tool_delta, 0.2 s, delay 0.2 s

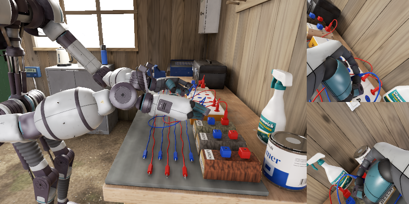R 156 224 560, 78 34 52, 56 -2 -83, 0, tips 25 47 133, 27 71 136, 9 55 82. L 171 246 828, 78 33 -54, -57 2 -82, 0, tips 25 -46 133, 29 -70 136, 9 -55 82. Base. Camera 377, 0 33 94, 100 0 0

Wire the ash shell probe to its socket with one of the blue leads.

R496502506498504502500t501511494i502487492m500501497 L495499506502504497500t502488494i501513492m500499496 B500500500
